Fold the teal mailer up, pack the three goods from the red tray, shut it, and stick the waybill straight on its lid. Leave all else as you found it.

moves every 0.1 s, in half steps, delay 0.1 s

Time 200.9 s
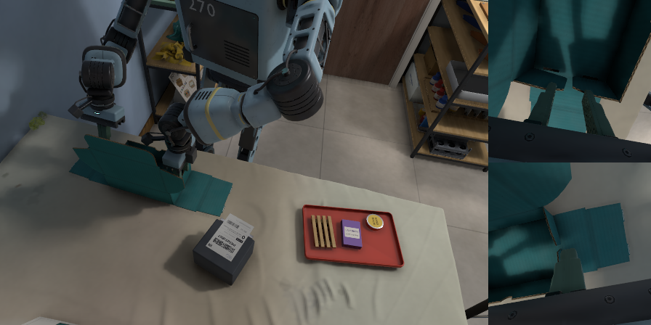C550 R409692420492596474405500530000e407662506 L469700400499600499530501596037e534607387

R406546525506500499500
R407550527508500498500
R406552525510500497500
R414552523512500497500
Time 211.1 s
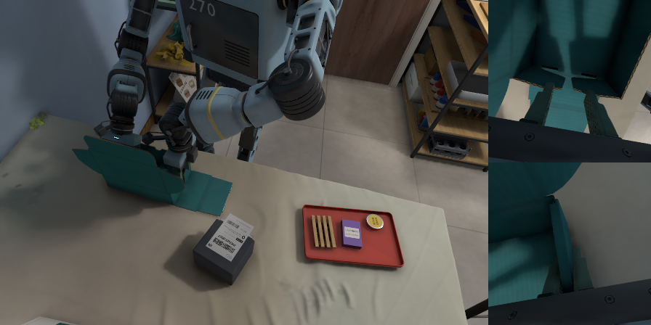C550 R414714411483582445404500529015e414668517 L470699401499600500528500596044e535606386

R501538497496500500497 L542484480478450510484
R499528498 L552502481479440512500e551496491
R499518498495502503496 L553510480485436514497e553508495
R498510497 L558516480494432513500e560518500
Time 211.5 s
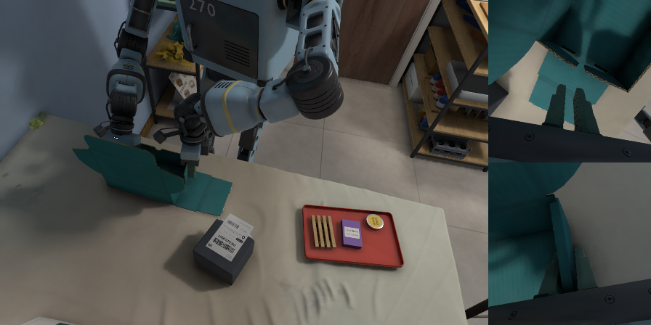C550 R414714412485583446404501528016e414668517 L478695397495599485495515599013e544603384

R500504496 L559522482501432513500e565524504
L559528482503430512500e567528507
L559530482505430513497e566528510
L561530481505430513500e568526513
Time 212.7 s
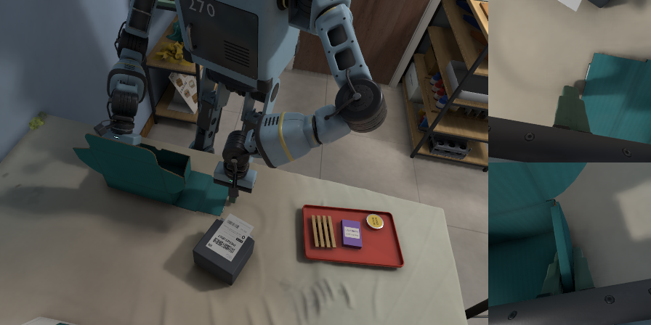C550 R414713411483581444404500529012e414668518 L507714388499600495404500528000e572617389

L501510502504500500500
hold
hold
L493504504
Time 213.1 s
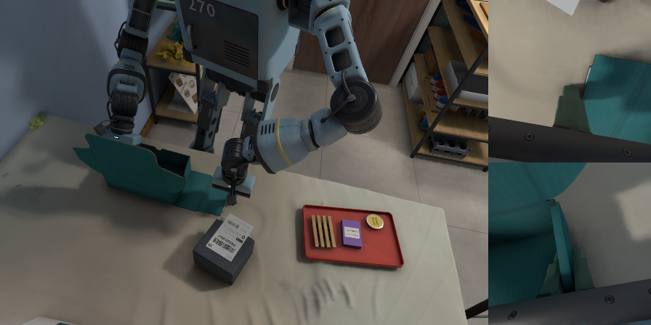C550 R414713411483581444404500529012e414668518 L507716388499600500404499528000e570617389

L485502506
L482502508
L485500506
L490494503
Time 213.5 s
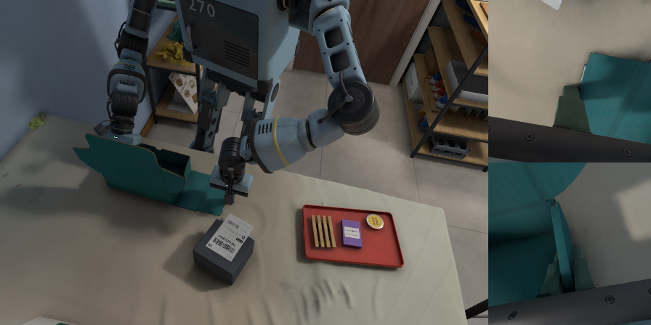C550 R414713411483581444404500529012e414668518 L505716389500600500404500528000e568618388

L492486502
L490474503
L487466505
L481460507500502500500
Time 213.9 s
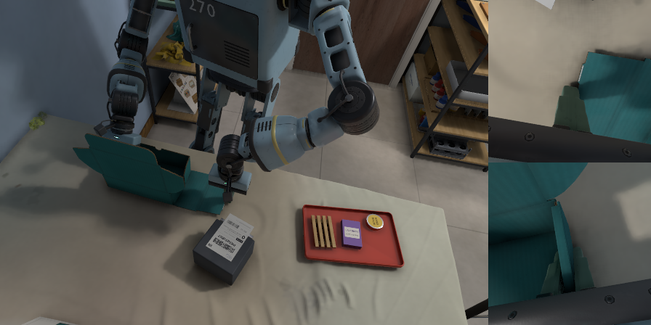C550 R414713411483581444404500529012e414668518 L504713389500600500404500528000e568617388

L473456509
L462458511
L467468510
L506494499e509490499
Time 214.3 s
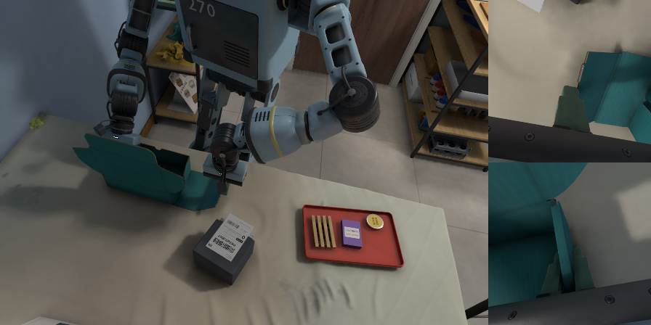C550 R414713411483581444404500529012e414668518 L500705390501600500404501528000e567613387

L547524486501500502500e538498506
L549556485503500505500e537516511
L524572493503500510500
L496548500505500516500
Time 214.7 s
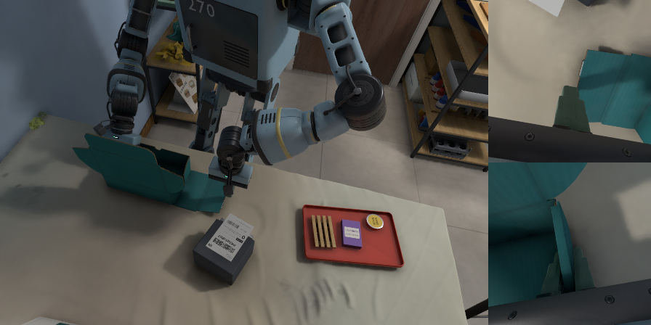C550 R414713411483581444404500529012e414669518 L505709389499600501404499528000e571614388

L478510506506500522500
L470476508506500526500
L460460512506500526500
L435458519506500522500
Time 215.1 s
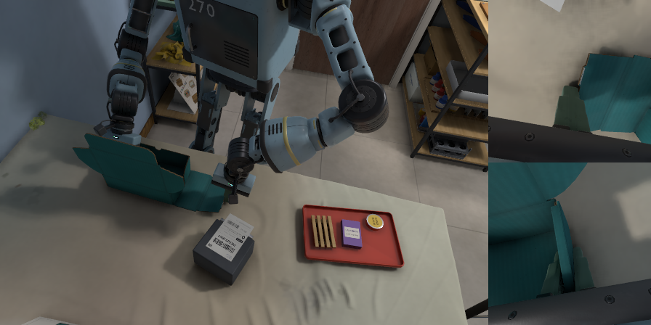C550 R414713411483581444404500529012e414668518 L503713390485599504405484528000e576617390

L414462527506500515500e459498489
L419466529503502505500
L443460517499502498518
L459460513490500494500
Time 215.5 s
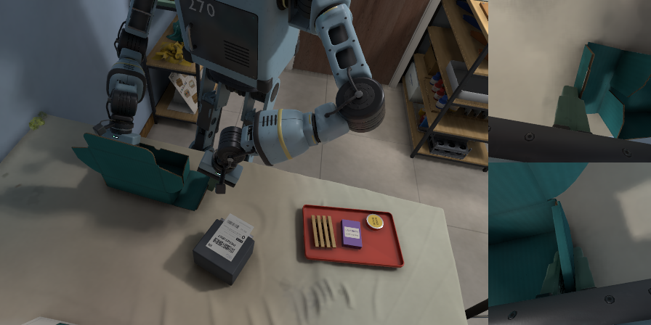C550 R413713411483581444404500529013e414668518 L489704394474596507408473527000e571615388

L465464511480500493533
L462470511473500493500
L462478511469498490528
L459488510465496488500
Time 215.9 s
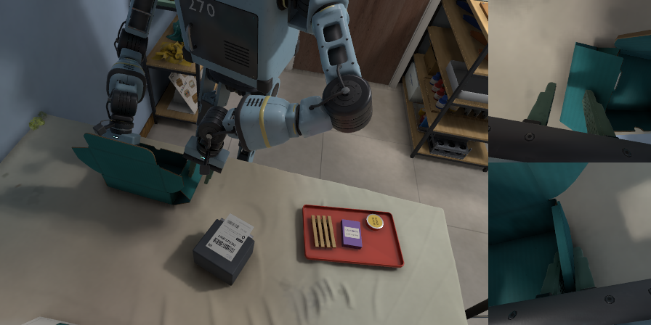C550 R413713411483581444404500529013e414668518 L481696396479598495406481530040e562613386

L456496507465496488510
L447504505466494490500e404510510
L446512504468494493500e407514515
L461526497472498500500
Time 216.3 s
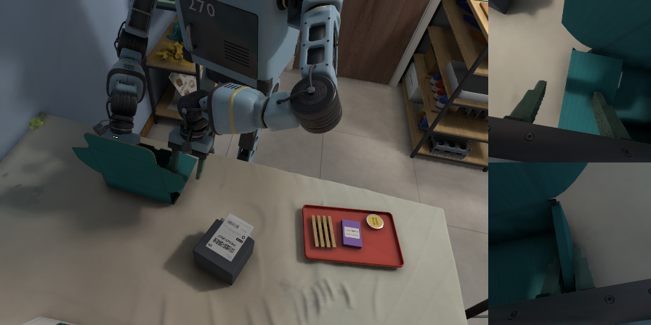C550 R413713411483581444404500529013e414668518 L471695398487595470404496529064e544615387

L482540490473500504500
L494546485474500506500
L496548486478500506490
L500542488484500505500
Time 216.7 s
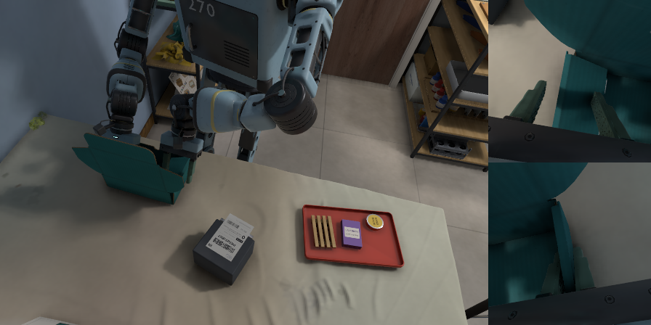C550 R413713411483581444404500529013e414668518 L465702397485586451404500529064e535622391

L504536491488498503474e493520511
L507522491
L509516495497500499480
L510508497
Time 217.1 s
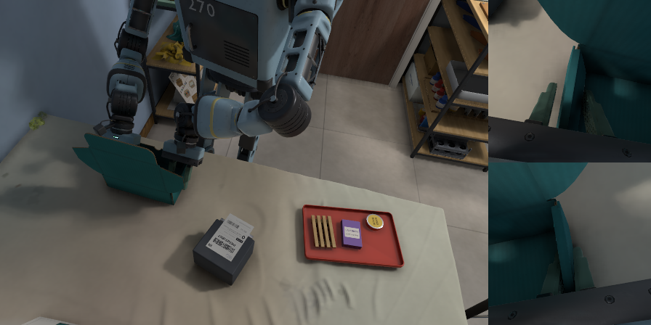C550 R414713411483581444404500529012e414668518 L465708395483581444404500529036e533626393

L508502498500500500487
L505498497
L503496498500500500497
hold
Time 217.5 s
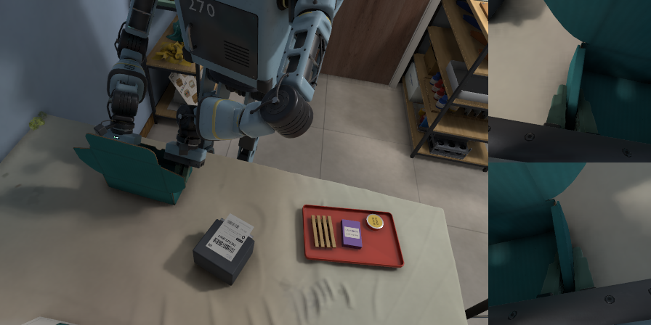C550 R414713411483581444404500529012e414668517 L466709395483581443404500529010e534627393

L502496499
hold
hold
L501512506501500502500
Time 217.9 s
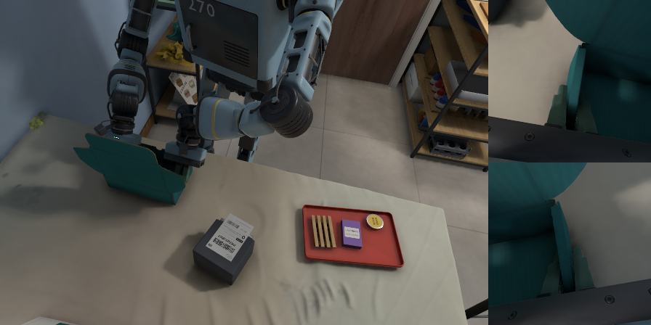C550 R414713411483581444404500529012e414668517 L467709395484581443404501528009e534627393

L502524511
L500530512
L500538512504502500503
L500538507e493514508
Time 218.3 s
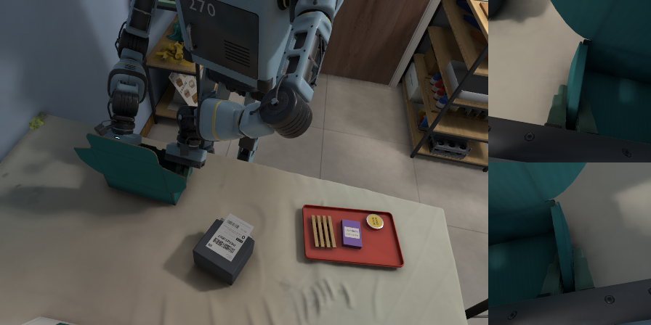C550 R414713411483581444404500529012e415668517 L467711395484580442404500527009e534628394

L500538507
L502534503498502501497
L501536502
R499502498500500500500 L496502498500500500500
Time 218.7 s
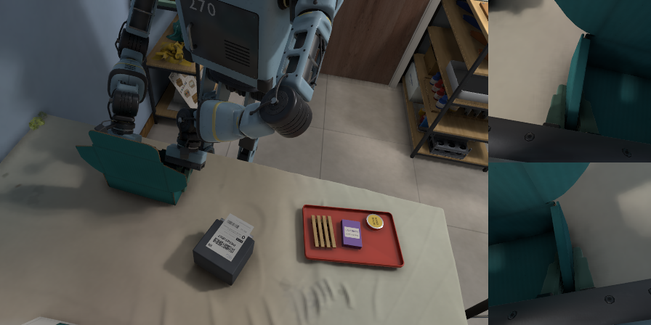C550 R414713411483581444404500529012e415668517 L467713396484582445404499527011e533628395

L496500498
hold
hold
hold
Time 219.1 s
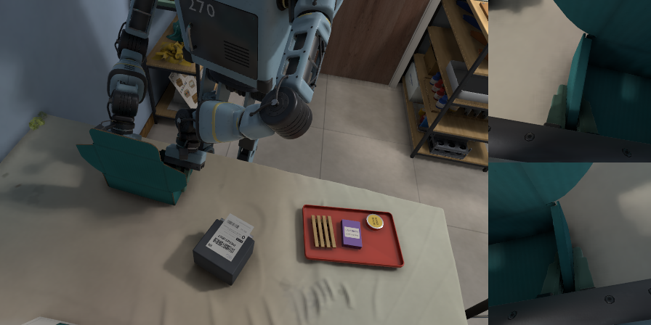C550 R414713411483582445404500529012e414669517 L467713396485583447404500527010e534629394

R497508499 L496520500492502502497
R497512499497498499500 L495534503488502503507
R498514501 L496536505
L497536506
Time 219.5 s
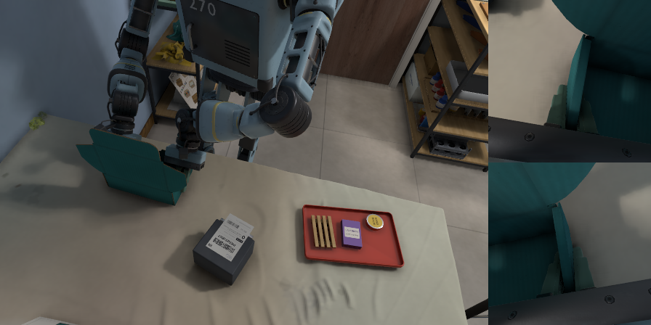C550 R414713411483581443404500528012e414668517 L467713395485582445404500527010e533629395

R498514501500500500500
hold
hold
hold
R496512500498500501503 L496532500490504503510
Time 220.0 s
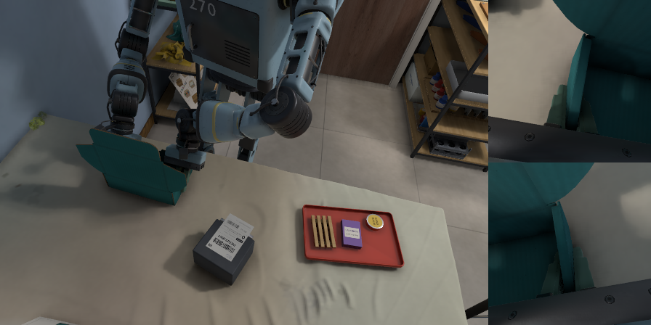C550 R414713411484581444404500529012e414668517 L467713396485582445404500527010e534629395

L494530494490504503509e488514512
L496530493
R495508499496498500515 L498526492488500503511
R495500499 L498508492
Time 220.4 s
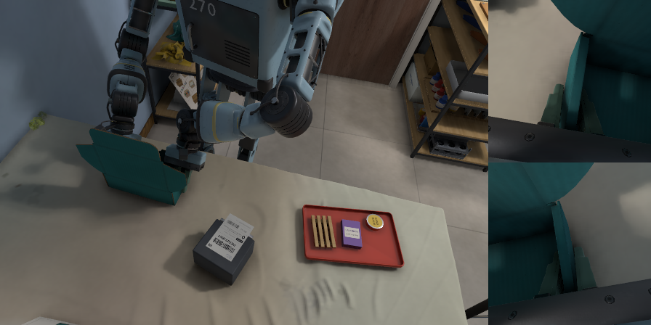C550 R414713411484582444404500529022e414668517 L466714396483583447404499529019e534628394

R494486501498500501511 L500482493488498500517
R496460505503500501500 L501454497493498500500e499476491
R500432507508500498503 L500430504502500499509e506456483
R500420521519498493500 L513418518518500494500e521444476
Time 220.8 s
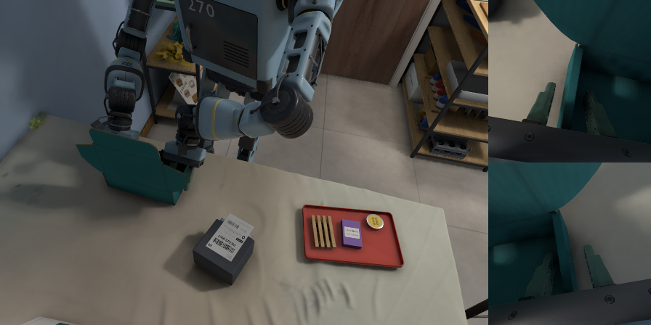C550 R413707411484582446404500528043e413668517 L466707395483582446404499529046e534626393

R498420532528496493500 L528420523529500490504e535444473
R491436528524488498500 L542436517535500489500e552448474
R489466520518478503500 L558464508535500489503e565460480
R484484512511468507500 L569478499535500489500
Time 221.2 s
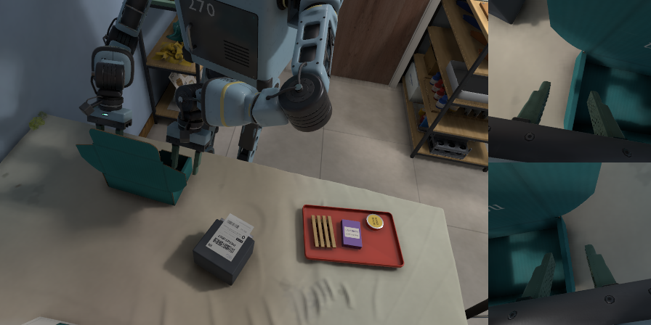C550 R412692417489590458402498522043e407664512 L473691399489593464404500529056e542614387

R483496507507464508500 L575488493532500491500
R482500508505464509500 L583498484524496493500
R482500508503462510500 L592504474516494495505
R482500508503462510500 L597508469508492498500e597482511
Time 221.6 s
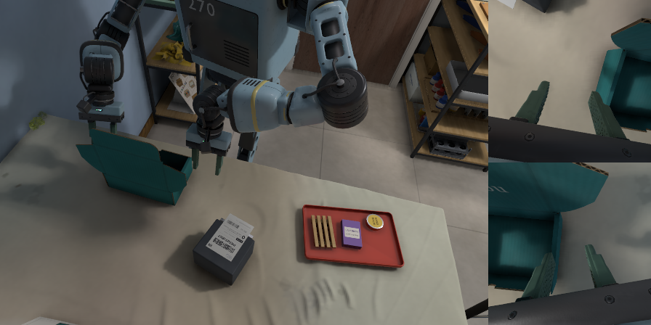C550 R409689418494592460400491495043e400659512 L490689396495598482404500527061e560609385

R481500507505462509500 L601510467503492498500e598480517
R483500507505464509500 L600510465500492500500e597484524
R483500507503464510500 L601512467500490500505e596486530
R482500508503462510500 L603510466500490500500
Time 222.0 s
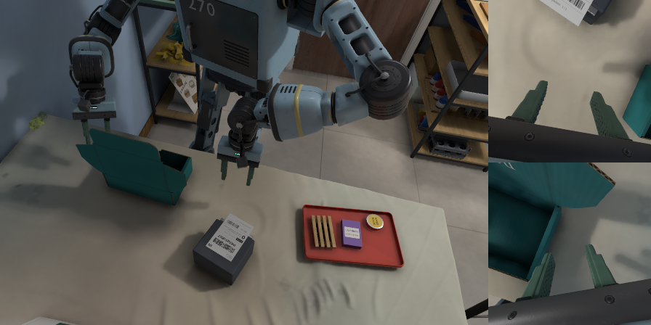C550 R405689419498592462407485468043e393654514 L511690389496599484402499521066e581605389

R481498507505462509500 L603508463502490499500
R481498507506464510500 L602510464502490499500
R481500507503464510500 L600512465500492500505
R482500508503462510500 L600510465500492500500
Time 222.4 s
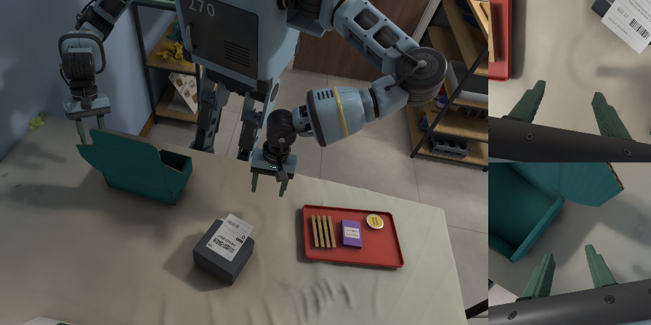C550 R401688421501593464418480446043e387650514 L531692382497599485401499515066e600602398

R482498508505462509497 L602508464500490500500
R482498508505464509500 L601508462499490498500
R481498507503464510500 L600510465499492498504
R479498508503462510500 L602510464500492500500
